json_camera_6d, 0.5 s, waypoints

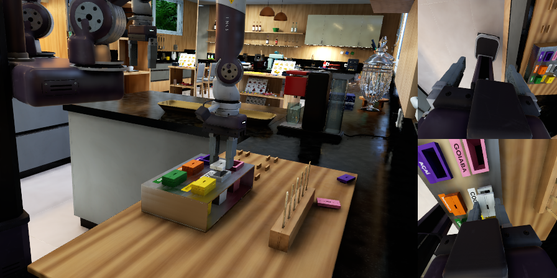R 32 55 830, -7 96 27, 88 18 -44, 33. L -226 -257 1133, -6 96 27, 73 22 -65, 94. Base. Camera 404, 6 -96 -27
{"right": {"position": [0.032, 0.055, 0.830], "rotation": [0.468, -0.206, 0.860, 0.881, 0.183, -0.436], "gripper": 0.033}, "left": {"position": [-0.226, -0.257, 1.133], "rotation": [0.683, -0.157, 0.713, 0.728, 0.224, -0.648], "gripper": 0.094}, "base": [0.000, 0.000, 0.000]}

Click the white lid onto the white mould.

{"right": {"position": [0.029, 0.068, 0.836], "rotation": [0.460, -0.209, 0.863, 0.886, 0.175, -0.430], "gripper": 0.022}, "left": {"position": [-0.226, -0.257, 1.133], "rotation": [0.683, -0.158, 0.713, 0.728, 0.224, -0.648], "gripper": 0.094}, "base": [0.000, 0.000, 0.000]}
